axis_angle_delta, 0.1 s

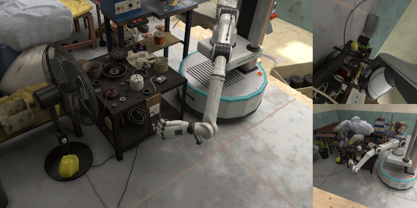R 711 217 300, 9 -97 -23, 100 8 2, 12, tips 22 42 176, 23 87 178, 9 64 89, -15 61 79, -31 59 73. Camera 1324 1106 1447, -41 -61 -68, -84 55 1

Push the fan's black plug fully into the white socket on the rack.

position: -1.1 -2.2 0.5; rotation: -0.92 0.19 -0.35 1.1; gripper: 0.0; thumb: 0.4 3.9 -1.5; index: 0.6 -3.9 -1.7; middle: 0.0 0.0 0.0; ring: 0.0 0.0 0.0; little: 0.1 0.0 0.0
